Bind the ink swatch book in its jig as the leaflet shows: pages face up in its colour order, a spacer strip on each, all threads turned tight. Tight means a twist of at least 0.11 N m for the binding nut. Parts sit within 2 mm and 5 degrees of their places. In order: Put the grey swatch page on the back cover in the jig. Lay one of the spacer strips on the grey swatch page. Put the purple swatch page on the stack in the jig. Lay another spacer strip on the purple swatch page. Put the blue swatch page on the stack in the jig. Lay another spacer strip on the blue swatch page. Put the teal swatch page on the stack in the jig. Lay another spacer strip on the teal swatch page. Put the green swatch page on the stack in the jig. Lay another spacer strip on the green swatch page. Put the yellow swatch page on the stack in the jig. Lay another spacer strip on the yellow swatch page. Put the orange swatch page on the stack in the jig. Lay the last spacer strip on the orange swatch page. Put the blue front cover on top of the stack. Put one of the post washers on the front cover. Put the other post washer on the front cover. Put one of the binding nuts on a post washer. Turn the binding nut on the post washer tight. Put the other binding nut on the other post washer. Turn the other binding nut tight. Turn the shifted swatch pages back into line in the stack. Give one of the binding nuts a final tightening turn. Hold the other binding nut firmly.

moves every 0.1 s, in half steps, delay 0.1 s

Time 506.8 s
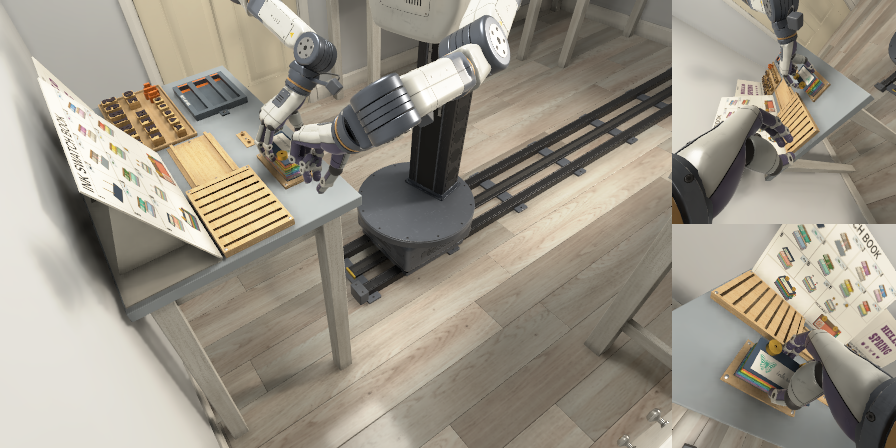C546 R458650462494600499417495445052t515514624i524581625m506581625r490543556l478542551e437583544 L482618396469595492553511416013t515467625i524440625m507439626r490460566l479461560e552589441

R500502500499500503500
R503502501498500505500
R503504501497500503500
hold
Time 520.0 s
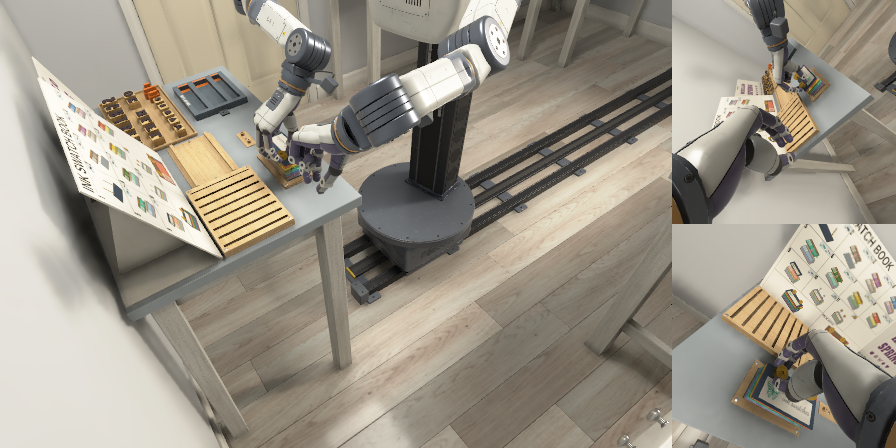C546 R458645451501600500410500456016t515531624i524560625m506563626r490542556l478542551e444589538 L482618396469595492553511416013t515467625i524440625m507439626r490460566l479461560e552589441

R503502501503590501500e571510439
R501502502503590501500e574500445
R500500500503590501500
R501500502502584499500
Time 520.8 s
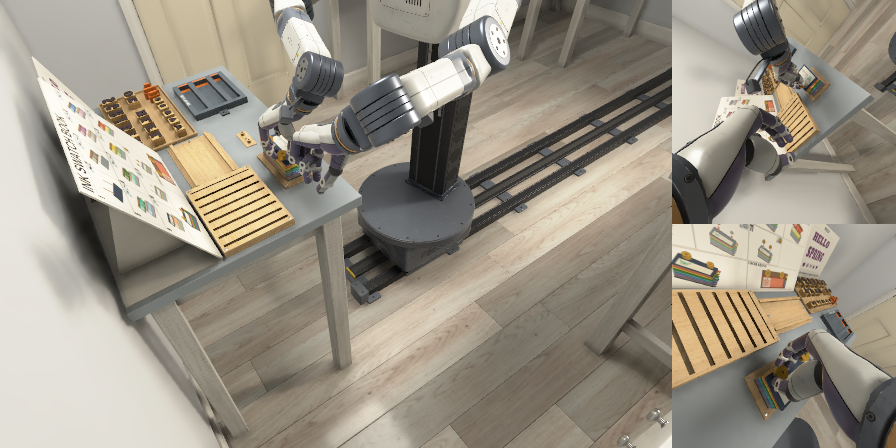C546 R458645451500600500409500541016t515530624i524560625m506563625r490542556l478542551e466591522 L482618396469595492553511416013t515467625i524440625m507439626r490460566l479461560e552589441

R503500501500500500500
hold
Rt500507498i499496499m500496498
R500502500t500502500i500499500m500498500
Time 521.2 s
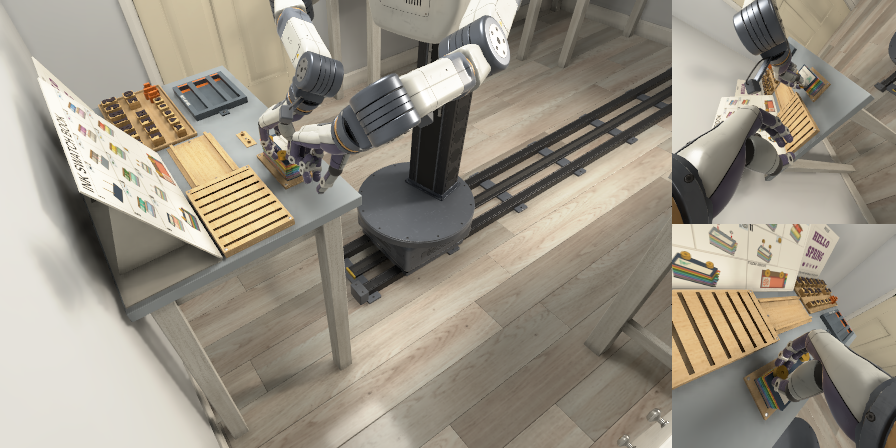C546 R458645451500600500409500541016t515530624i524560625m506563625r490542556l478542551e466591522 L482618396469595492553511416013t515467625i524440625m507439626r490460566l479461560e552589441

Rt500499500i500501500m500501500
Rt500497500i500503500m500503500
Rt500495500i500505500m500505500
Rt500494500i500509500m500507500r500500503l500498503
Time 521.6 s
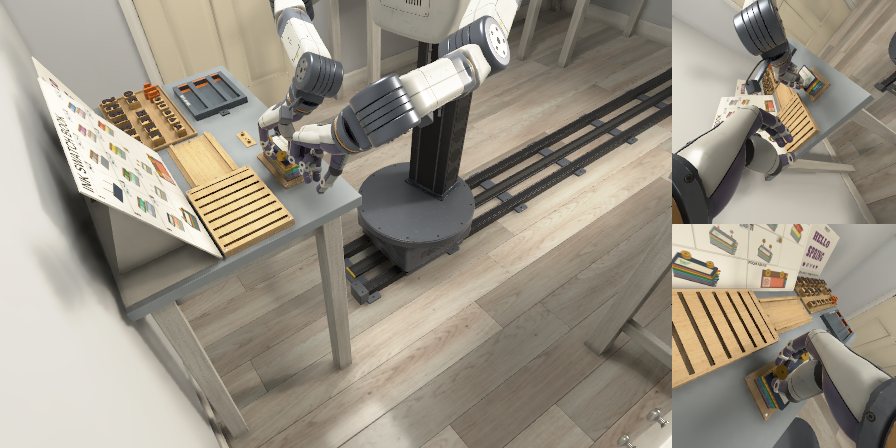C546 R458645451500600500409500541023t515527624i525564626m506567626r490542556l478542551e466591522 L482618396469595492553511416013t515467625i524440625m507439626r490460566l479461560e552589441

Rt500496500i499508499m500504500r500499503l501497505
Ri499504500m500501500r500498507l501497505
Rr500500504l501499504
R500496500i500499500r500500503l500500504
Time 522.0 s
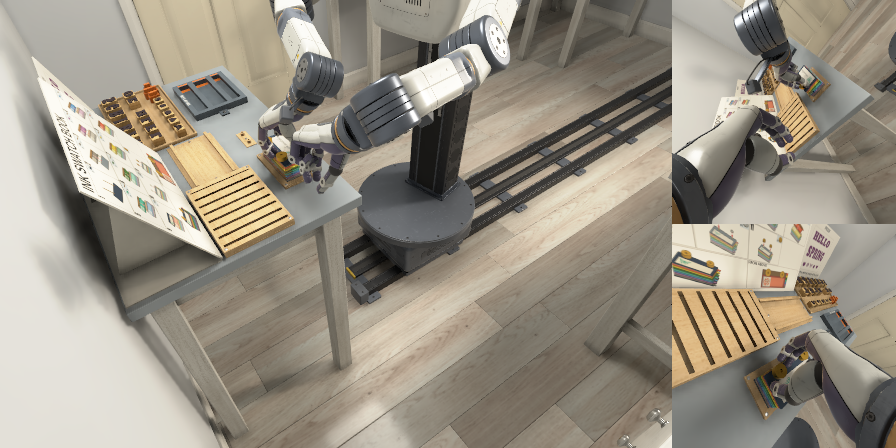C546 R458645451500600500409500541032t515524624i524571626m506570626r490541562l479539556e466591522 L482618396469595492553511416013t515467625i524440625m507439626r490460566l479461560e552589441

R500492500500494500500i500499500r500500502
R500492500500468500500r500500502
R500496500500440500500r500500502e439484534
R498498501500424500500r500500502
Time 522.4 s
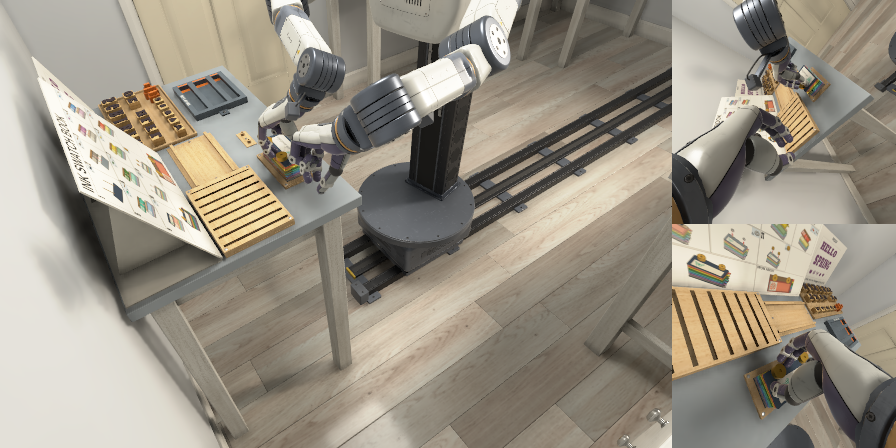C546 R459644451500600500402500521032t515523624i524570626m506570626r490541564l478539559e460590525 L482618396469595492553511416013t515467625i524440625m507439626r490460566l479461560e552589441

R499498503500420500500
R501500502500420500500r500499501
R501500502500422500500
R500500500500422500500e444490552
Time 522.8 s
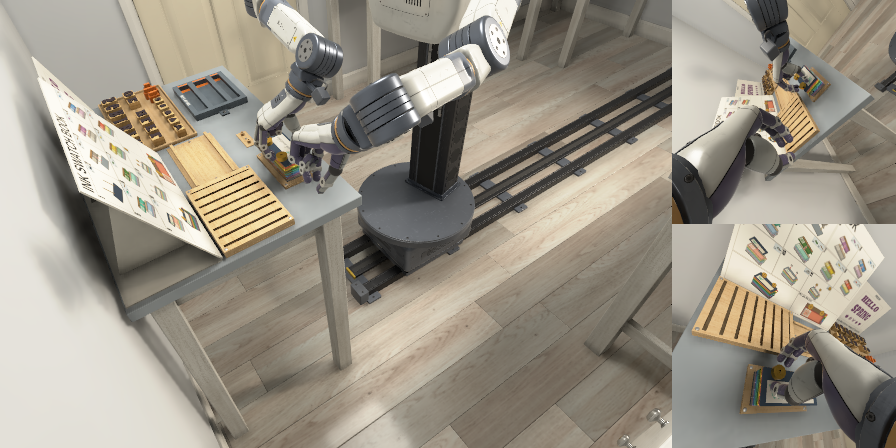C546 R459644452500600501406500465032t515523624i524570626m506570626r490540566l478539559e446588535 L482618396469595492553511416013t515467625i524440625m507439626r490460566l479461560e552589441

R498500501500422500500
R500500500499422498500e453492552
R500500500499422498500
R498500501499420498500
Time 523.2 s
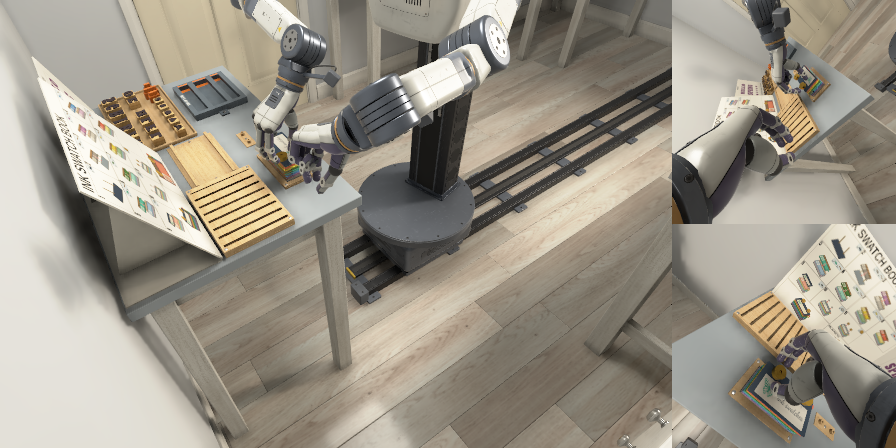C546 R459644452499600501439500421032t515523624i524570626m506570626r490540566l478539559e436586545 L482618396469595492553511416013t515467625i524440625m507439626r490460566l479461560e552588441

R498502501499420498500
R498500501499422498500e475502538
R498500501499422498500
R497500499499422498500
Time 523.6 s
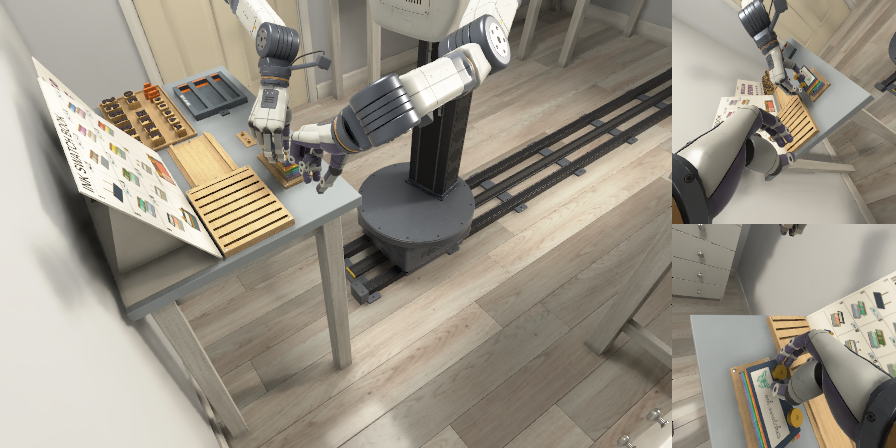C546 R459644452499600500491500400032t515523624i524570626m506570626r490540566l478539559e431586553 L482618396469595492553511416013t515467625i524440625m507439626r490460566l479461560e552588441

R497502499499420498500
R499500498499420498500
R499500498500420500500
R499502498500420500500
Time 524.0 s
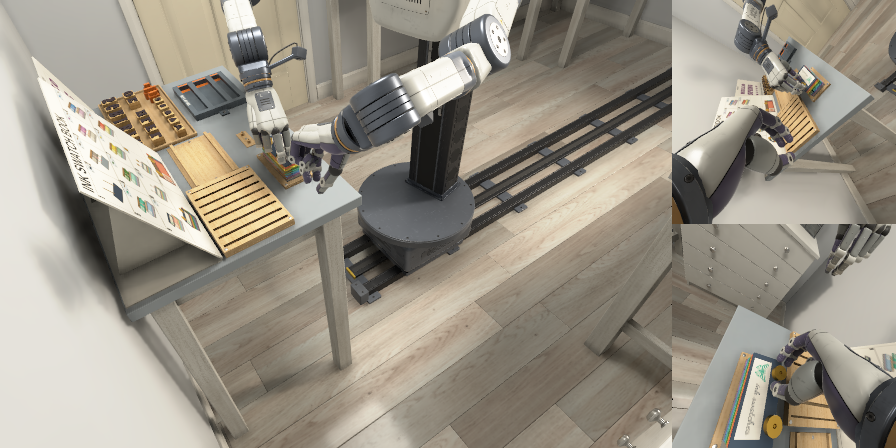C546 R458644452500600500545500411032t515523624i524570626m506570626r490540566l478539559e432592553 L482618396469595492553511416013t515467625i524440625m507439626r490460566l479461560e552588441

R500504500500424500500
R500506500500450500500
R500506500
hold
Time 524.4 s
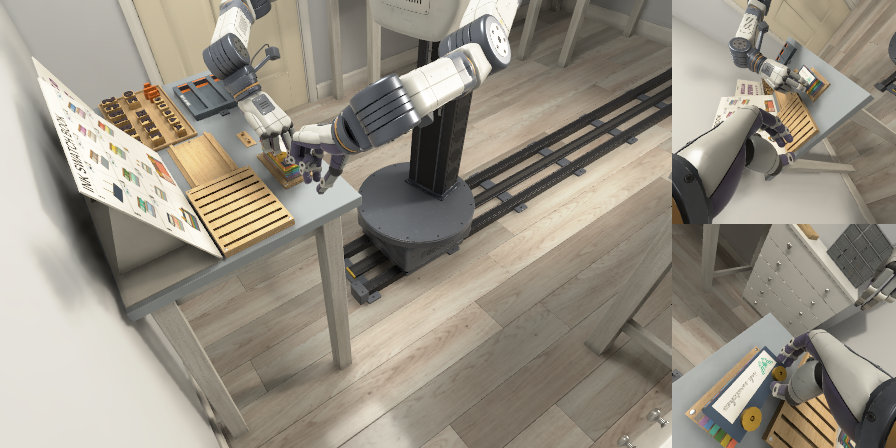C546 R458645452500600500574500432032t515523624i524570626m506570626r490540566l478539559e437595547 L482618396469595492553511416013t515467625i524440625m507439626r490460566l479461560e552588441

hold
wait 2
Rt500505500i500495500m500494500
hold
Rt500505500i500494500m500494500
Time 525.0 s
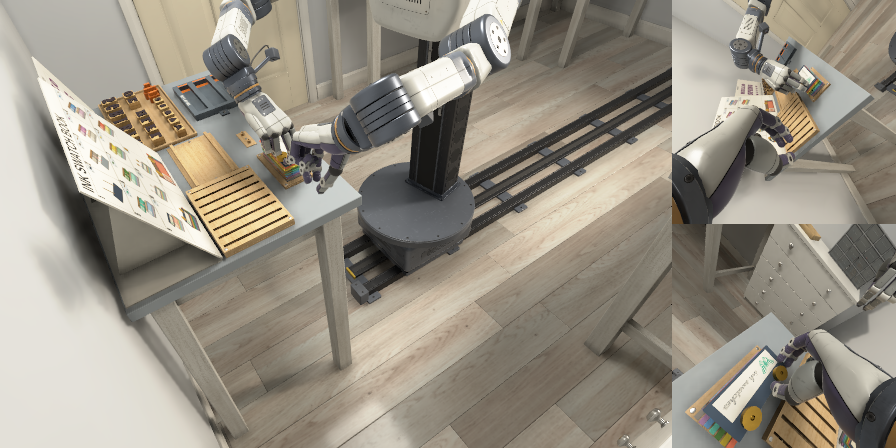C546 R458645452500600500574500432027t515526624i524568626m506567626r490540566l478539559e437596547 L482618396469595492553511416013t515467625i524440625m507439626r490460566l479461560e552588441

Rt500501500i500499500m500498500
Rt500505498i500497499m500497498r500500499
R500502500t500506498m500497498r500500497l501500497
Rt500504499
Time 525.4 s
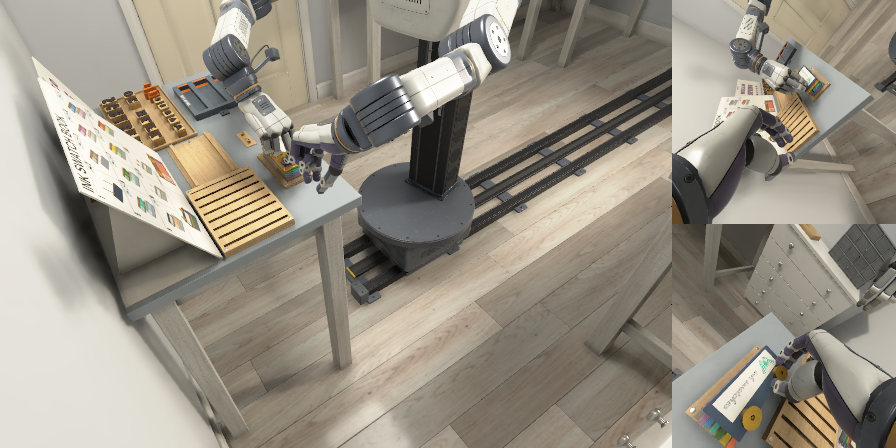C546 R458645452500600500574500432019t515529624i524563625m506564625r490540565l479539558e437596547 L482618396469595492553511416013t515467625i524440625m507439626r490460566l479461560e552588441

R500500500r500500497
R500500500500506500500m500498500r500501498l500501498
R500500500500534500500r500501498
R500500500500566500500
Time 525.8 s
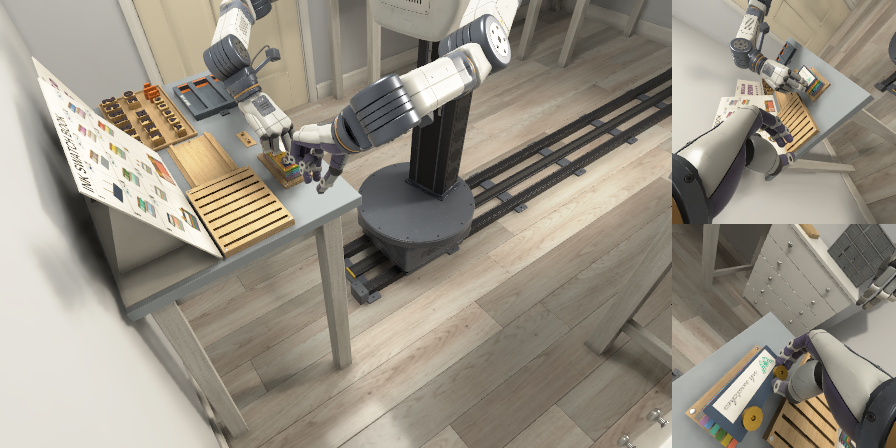C546 R458645452499600500567501426019t515529624i524563625m506563625r490541562l479540555e435595549 L482618396469595492553511416013t515467625i524440625m507439626r490460566l479461560e552588441

R501500502497582499500
R503500501497582499500t501505499m500497499r500501499
R502500499500582500500i499498499m500496498r499501498l500500499
R502500499500582500500t501504499m500494498l500500498
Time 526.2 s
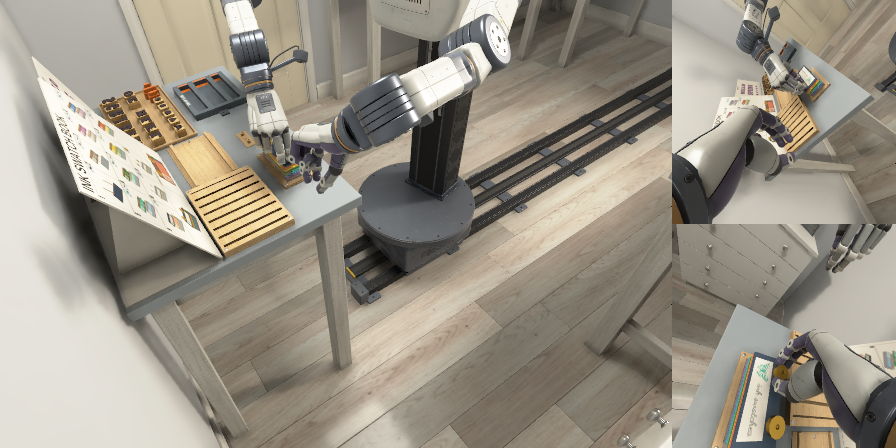C546 R458645452499600500516500401018t515531624i524562625m506564626r490542560l479540555e431590554 L482618396469595492553511416013t515467625i524440625m507439626r490460566l479461560e552588441

R500500500500582500500t501505499i500498500r500501498l500501498
R500500500500586500500t501506499i500498500r500501498l500501498
R500500500500590500500r500501498l500501498
R500500500500592500500r500501498
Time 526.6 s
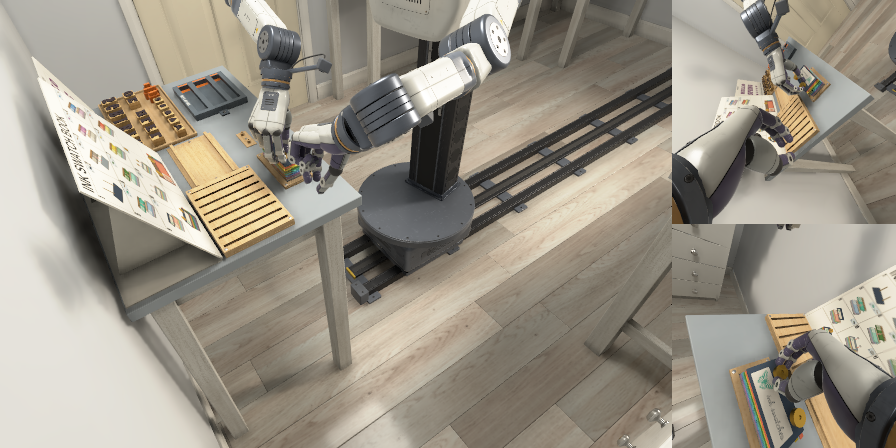C546 R458645452499600500458500409017t516531624i524562625m507564626r490543558l478541552e433588550 L482618396469595492553511416013t515467625i524440625m507439626r490460566l479461560e552588441

R500500500500590500500t500505499
R500500500500588500500i499497499r500500499e547502444
R500500500500588500500
R500500500500590500500
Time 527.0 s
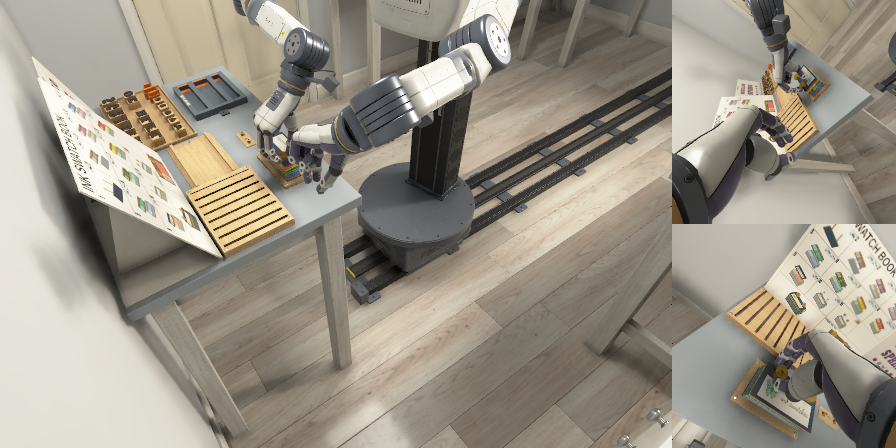C546 R458645451500600500413500451017t516531624i523562625m507564626r490543556l478542551e443590539 L482618396469595492553511416013t515467625i524440625m507439626r490460566l479461560e552588441

R500500500502590499500t500504499i500498500
R500500500503590501500t500505499e575506442
R503500501503588501500
R503500501501588502500
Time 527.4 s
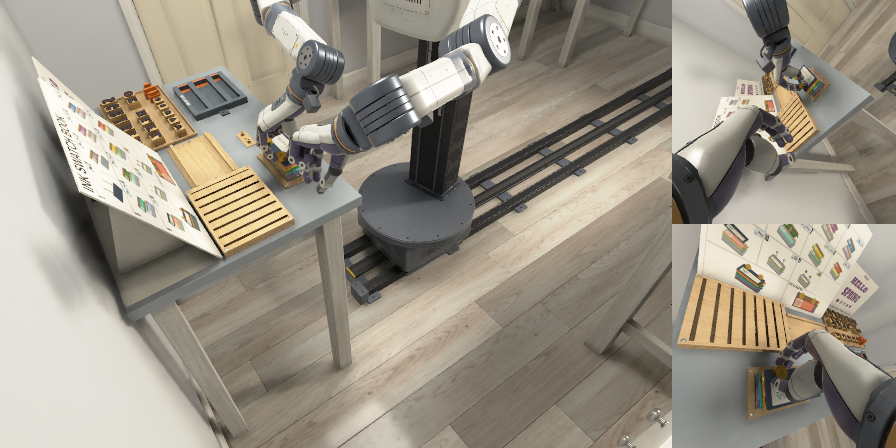C546 R458645451500600500401500512017t516530624i524562625m507564626r490543556l478542551e457592527 L482618396469595492553511416013t515467625i524440625m507439626r490460566l479461560e552588441

R503502501500566500500t500505499
R501502502500532500500t500504499i500499499m499496498
Rt500503499r500500501l501500501
Rt500502499m500497499r500499502
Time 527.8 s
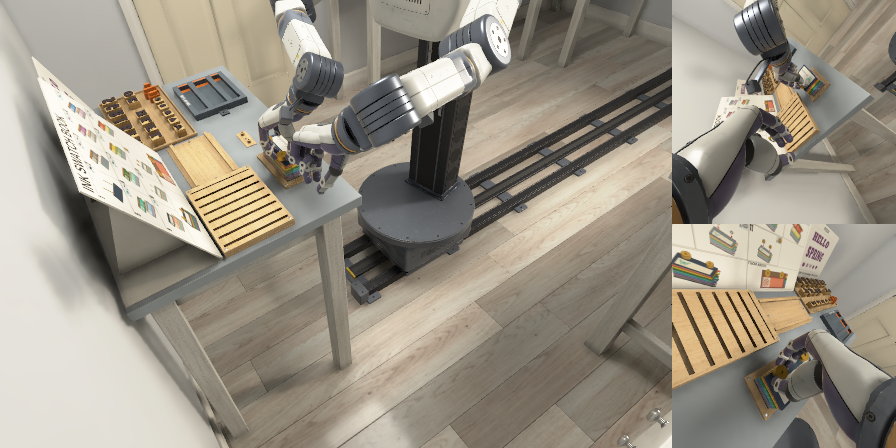C546 R458645452500600500409500542018t516530624i524562625m506563625r490543557l478542551e466592522 L482618396469595492553511416013t515467625i524440625m507439626r490460566l479461560e552588441

Rt499505499m500496499l501499501
Ri499498500r499500500
Rt500503499i500499500m500498499r500500499l500500499
Rt500499500i500500499m500500499l500501500
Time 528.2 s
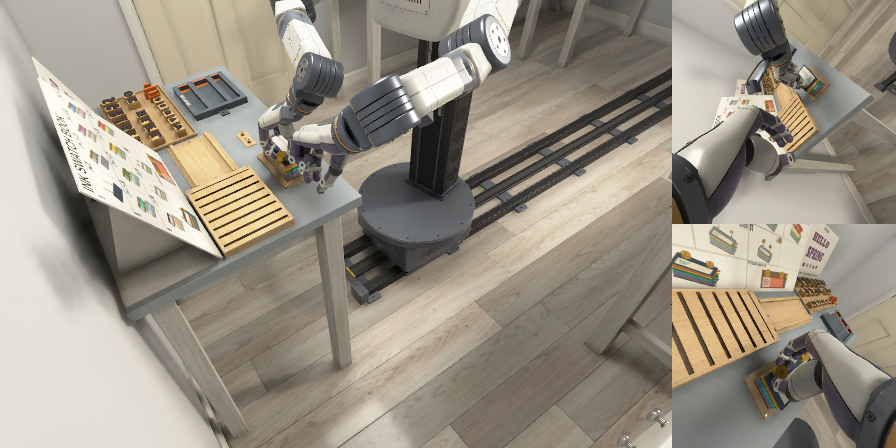C546 R458645452500600500409500541018t516530624i524562625m506564625r490542557l478541552e466593522 L482618396469595492553511416013t515467625i524440625m507439626r490460566l479461560e552588441

Rt500497500i500502500m500502500l500501500
Rt500495500i500504500m500504500
Ri500504500m500504500
hold
Rm500502500r500500502l500499501
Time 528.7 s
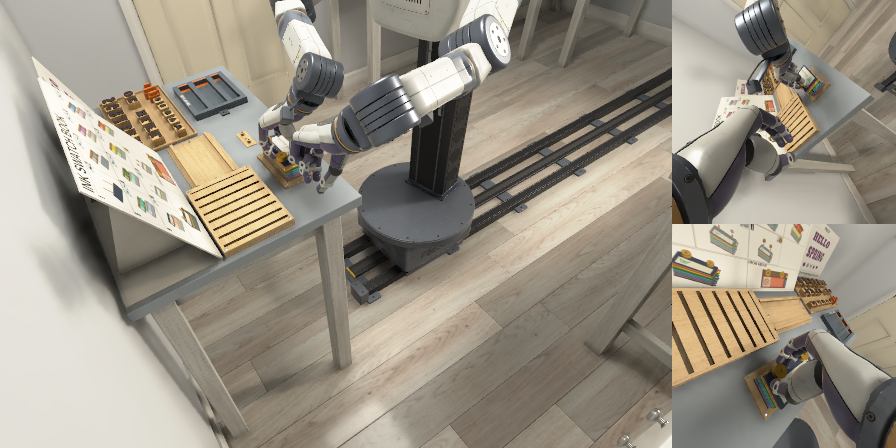C546 R458645452500600500409500541026t516526624i524566625m506567625r490542557l478542552e466593522 L482618396469595492553511416013t515467625i524440625m507439626r490460566l479461560e552588441

Rt499499500i500502501l500500503
R500498500m500501500r500499506l501498505
R500494500l500499503e497484499
R499492498500482500500i500501500r500500503e478476510
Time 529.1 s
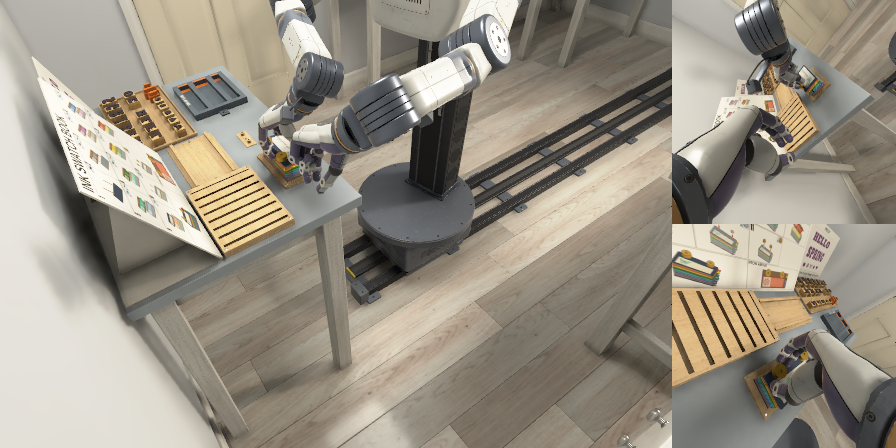C546 R458645452500600500409500541030t516524624i524569625m506570625r490541563l479540556e466592522 L482618396469595492553511416013t515467625i524440625m507439626r490460566l479461560e552588441

R499492498500452500500r500500502l500500502e450478525
R501498502500430500500r500500502e431486538
R499498503500422500500
R499500503500420500500r500499501l500500501
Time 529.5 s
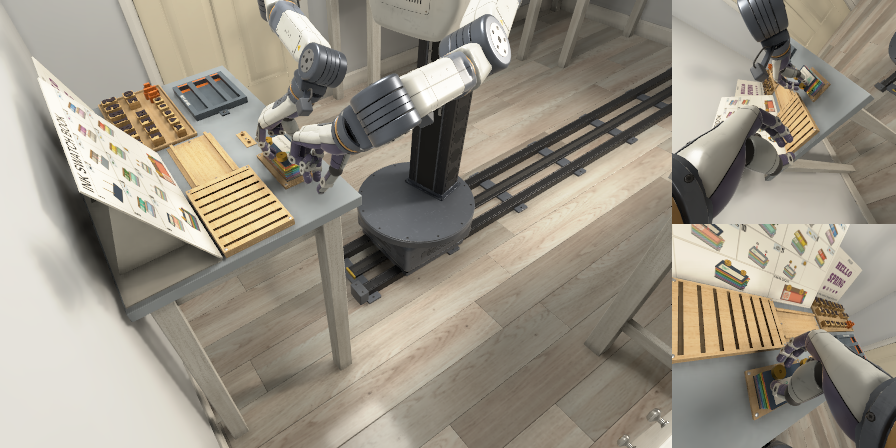C546 R458644452499600500400499500030t516524624i524570625m506570625r490541565l478540558e454588529 L482618396469595492553511416013t515467625i524440625m507439626r490460566l479461560e552588441

R500500500500422500500r500499501
R500500500499424498500
R500498500499422498500l501499501
R501500502499422498500
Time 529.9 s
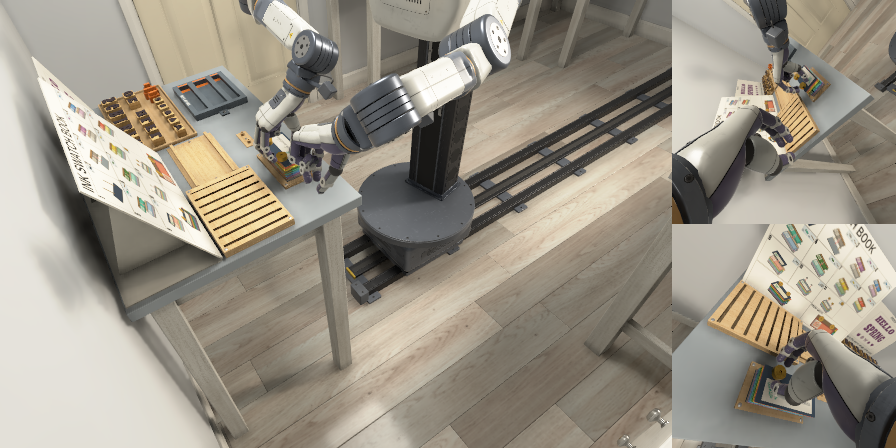C546 R459644452500600500415500447030t516524624i524570625m506570625r490540566l478540559e442587539 L482618396469595492553511416013t515467625i524440625m507439626r490460566l479461560e552588441

R500500500500422500500
R498500501500424500500
R498500501499424498500e467496544
R498500501499422498500
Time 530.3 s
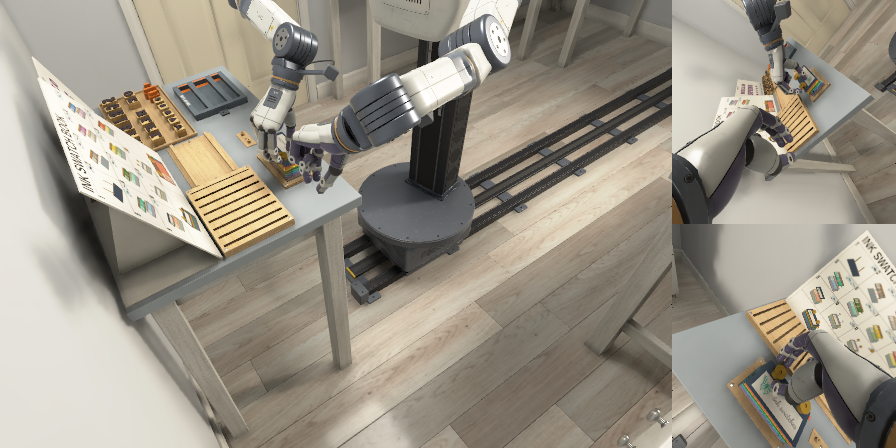C546 R459644452499600501450500414030t516524624i524570625m506570625r490540566l479539560e436587547 L482618396469595492553511416013t515467625i524440625m507439626r490460566l479461560e552588441

R497498499499422498500
R497502499499424498500
R497504499499424498500
R497506499499442498500
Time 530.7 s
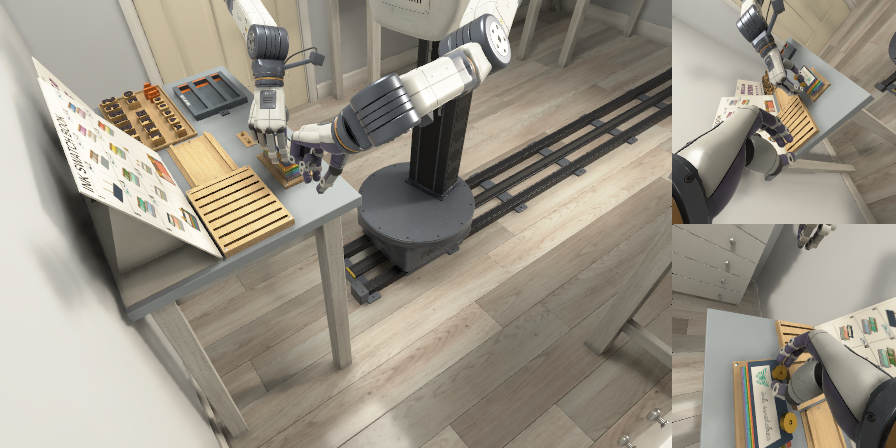C546 R458644452499600500509500400030t516524624i524570625m506570625r490540566l479539560e431588554 L482618396469595492553511416013t515467625i524440625m507439626r490460566l479461560e552588441

R499506498499470498500
R500506500
hold
hold
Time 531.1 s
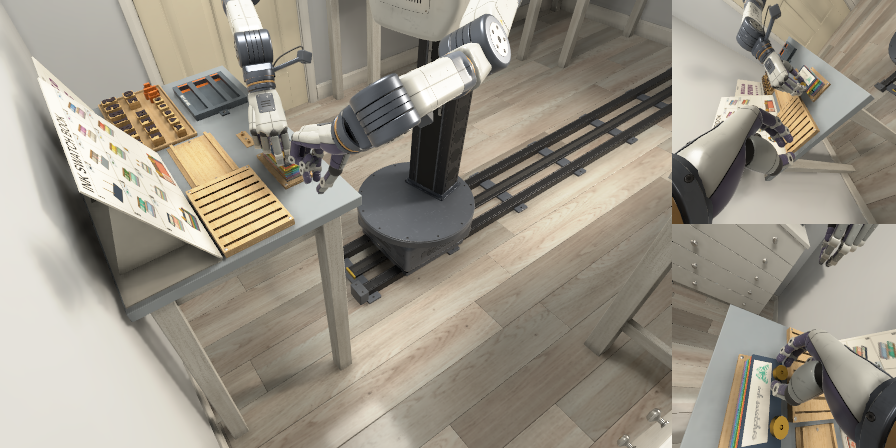C546 R458645452500600500522500402030t516524624i524570625m506570625r490540566l479539560e431590554 L482618396469595492553511416013t515467625i524440625m507439626r490460566l479461560e552588441

R500500500i500499500m500499500
Rt499504500i500495500m500495500
hold
Rt500504500i500495500m500495500
Rt500503500
Rt500501500i499499500m500499500
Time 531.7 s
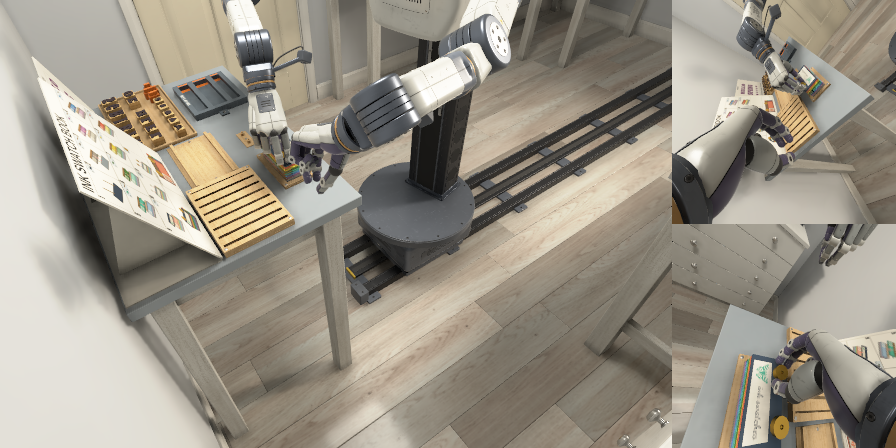C546 R458645452500600500521500402022t515528624i524565625m506565626r490540566l479539560e431590554 L482618396469595492553511416013t515467625i524440625m507439626r490460566l479461560e552588441

Rt501505499i499498499m500497498r500500498l500500498
Rt500502500i499500500m500498499r500500497l500500497
Rt500503500i500498500m500497499
R500500500500520500500r500500497l500501498e500504500
R500500500501552502500t500503499m500496499l500501498e502506499
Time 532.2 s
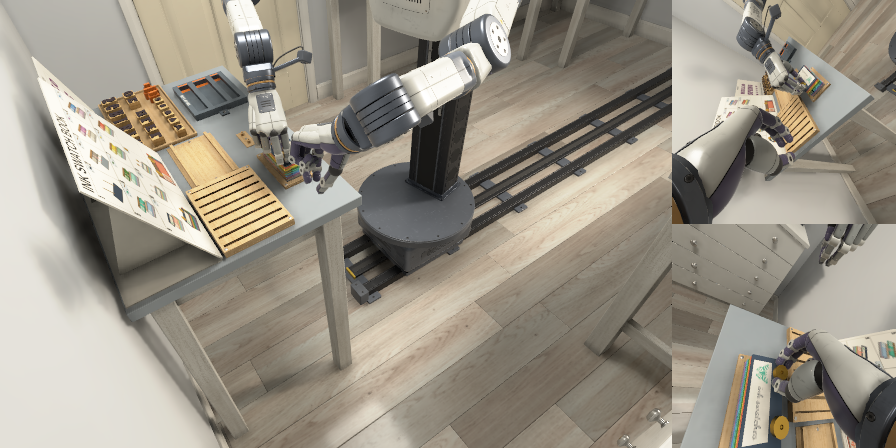C546 R458645452500600500521500402019t515530624i523563625m506565625r490540563l479539557e431590554 L482618396469595492553511416013t515467625i524440625m507439626r490460566l479461560e552588441

R501500502501578502500t501504499r500501498
R502500499500588500500r500501498l500501498
R502500499500590500500t501505499i499497499m500495498r500501498l500501498
R500500500500590500500t501506498m500494498r499501497l500501498e531498453
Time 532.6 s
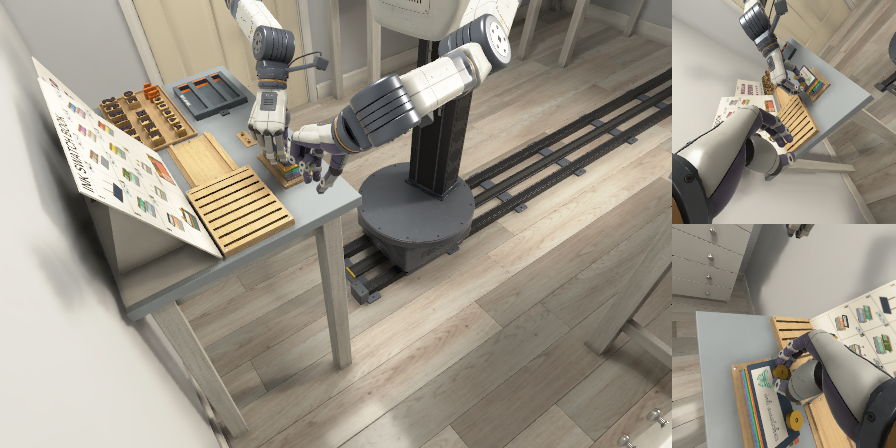C546 R458645452500600500468500405018t514530624i524563625m507565626r490541560l478541554e433591551 L482618396469595492553511416013t515467625i524440625m507439626r490460566l479461560e552588441

R500500500501590502500t502506498l500501498
R500500500501590502500r500501498l500501498
R500500500500590500500r500501498e555502438
R500502500500590500500e560492438
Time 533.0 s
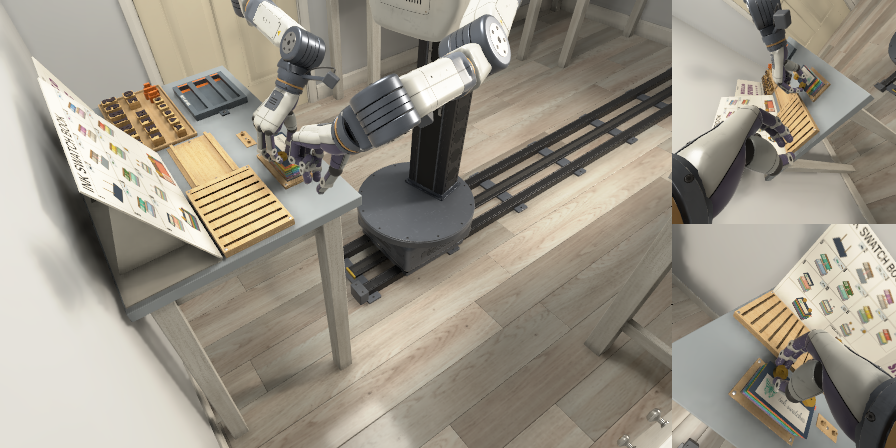C546 R458645451500600500418500442017t515531624i523562625m507565626r490542558l478542552e442592539 L482618396469595492553511416013t515467625i524440625m507439626r490460566l479461560e552588441

R500500500500590500500
R503500501503590501500
R502500499502590499500
R502500499502588499500t505507499i499495499m499497499r500501499l500500499e584500444
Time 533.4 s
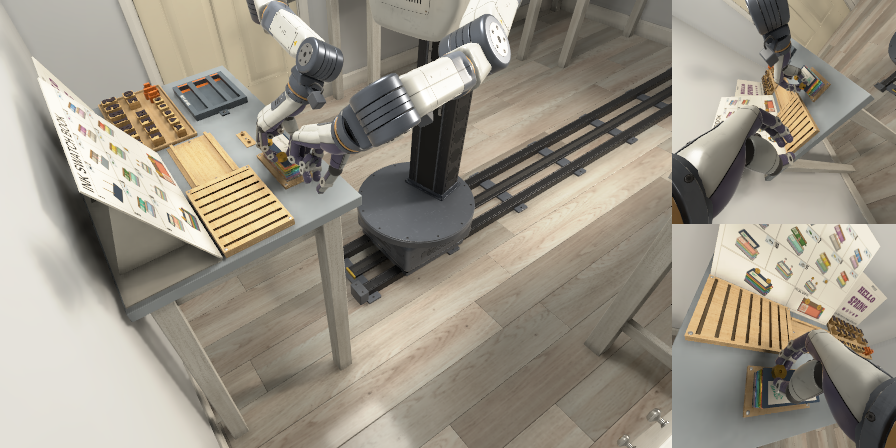C546 R458645452500600500400500502018t512530623i524563625m507563625r490542557l478542551e457593528 L482618396469595492553511416013t515467625i524440625m507439626r490460566l479461560e552588441

R502500499500570500500
R503500501501536502500
Rt503505499i499495498m500498499l501500500
R500500500500500500500t503504499m500499500r500500501l501500501
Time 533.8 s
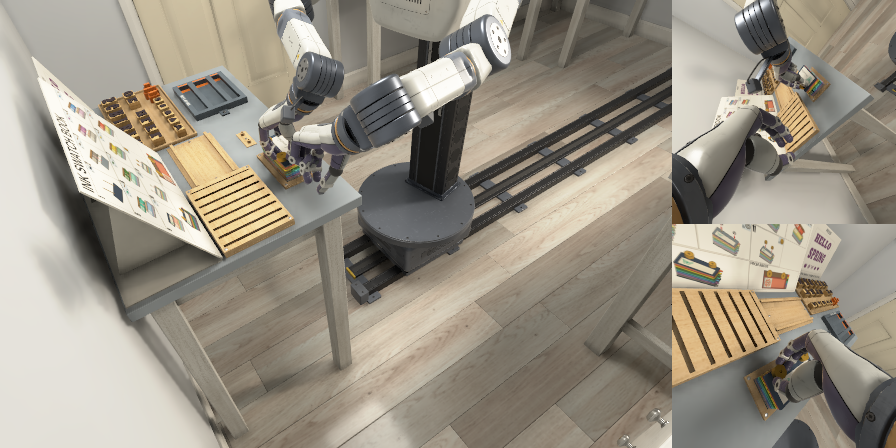C546 R458645452500600500409500541017t515531624i524564626m506562625r490543556l478542551e466592522 L482618396469595492553511416013t515467625i524440625m507439626r490460566l479461560e552588441

Rl501499501
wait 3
Rt502505499
Rt501503500i500497500
Rt500499500i500501500m500501500
Rt500497500i500502500m500503500
Rt500495500i500504500m500505500
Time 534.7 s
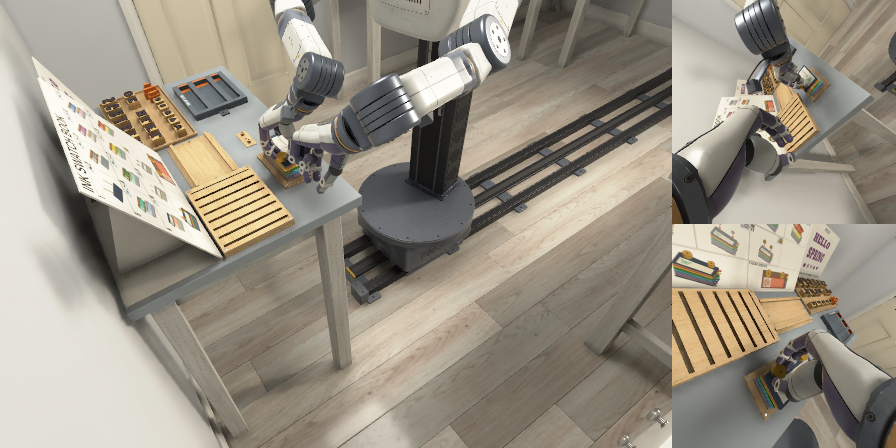C546 R458645452500600500408500540019t515530624i524565626m506563625r490543557l479541552e466592522 L482618396469595492553511416013t515467625i524440625m507439626r490460566l479461560e552588441

Ri500504500m500505500
Rm500505500r500499502l500499502
Rt500498500r500498503l500499503
Rr500499503l500499503
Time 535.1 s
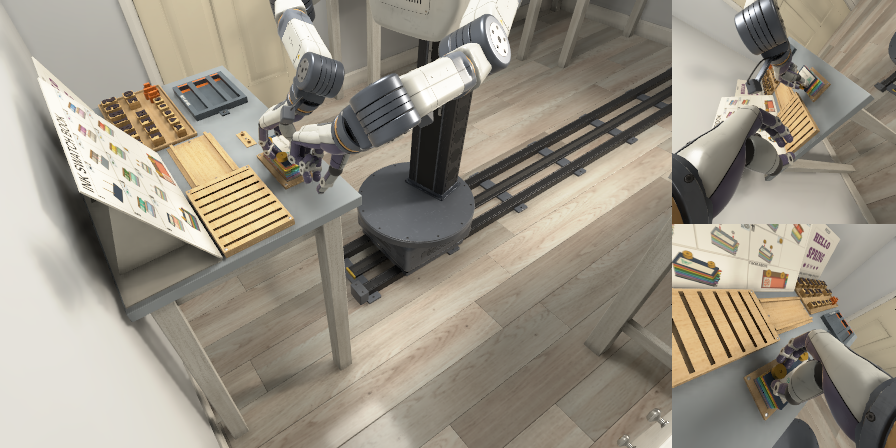C546 R458645452500600500409500540029t515525624i524569626m506569625r490542558l478541553e466592522 L482618396469595492553511416013t515467625i524440625m507439626r490460566l479461560e552588441

R500498500r500497504l501498503
R500496500r500498504l501498503
R500494500500480500500l501499503e476488511
R500494500500450500500r500500502
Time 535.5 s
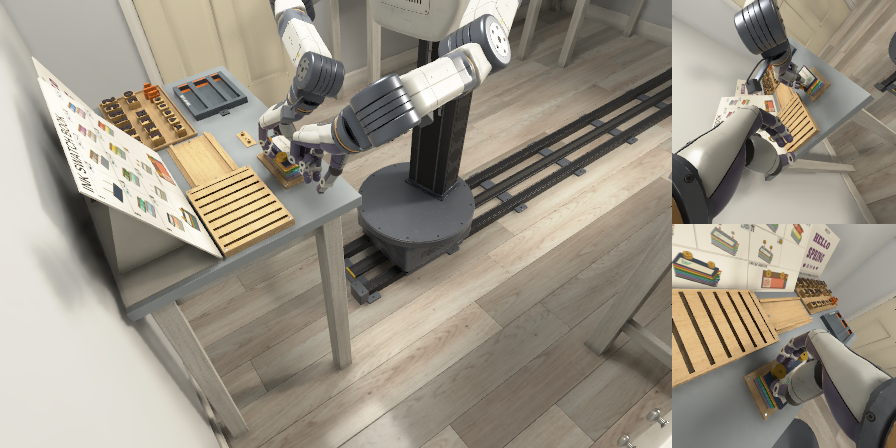C546 R459645451500600500408500540030t515524624i524569626m506570625r490539563l479538557e465591523 L482618396469595492553511416013t515467625i524440625m507439626r490460566l479461560e552588441

R498496501500426500500r500500502
R498500501499418498500l500500501
R498500501499418498500r500501501
R500502500500418500500r500501501l500501501e434486554
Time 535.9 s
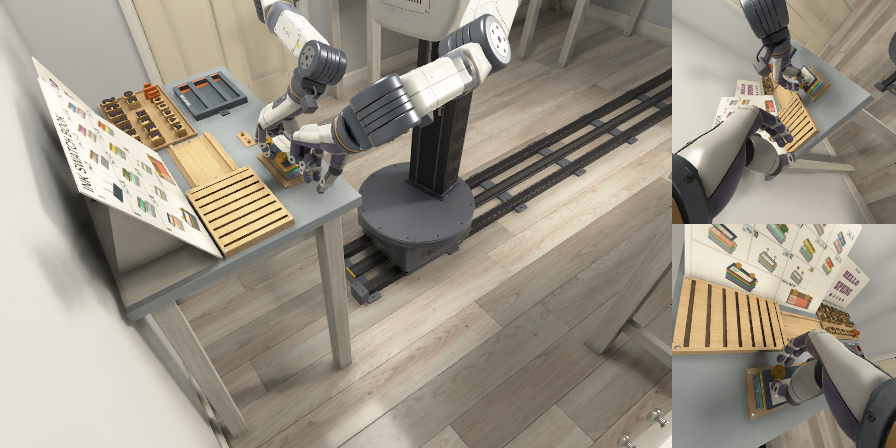C546 R458644451500600500401500490030t515524624i524569626m506570625r490539565l479538558e450590532 L482618396469595492553511416013t515467625i524440625m507439626r490460566l479461560e552588441

R501504502500438500500
R501506502500470500500
R500506500
hold
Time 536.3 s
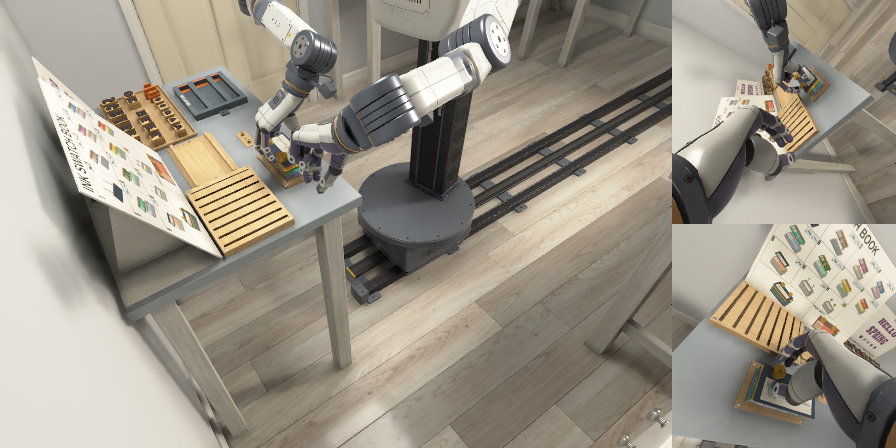C546 R458645452500600500410500456030t515524624i524569626m506570625r490540566l479539559e444588537 L482618396469595492553511416013t515467625i524440625m507439626r490460566l479461560e552588441

hold
hold
Ri500498500m500499500
Rt500504500i500494500m500495500
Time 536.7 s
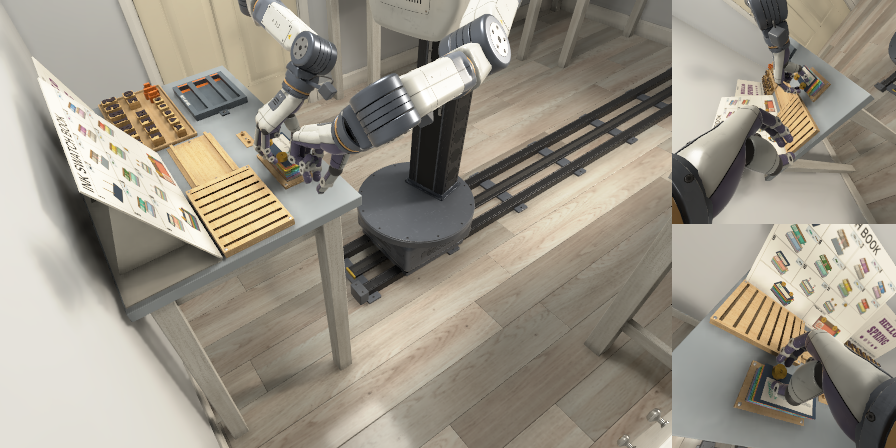C546 R458645452500600500410500456030t515524624i524569626m506570625r490540566l479539559e444588537 L482618396469595492553511416013t515467625i524440625m507439626r490460566l479461560e552588441

hold
Rt500504500i500494500m500495500
Rt500504500i500499499m500495500
Rm500495500
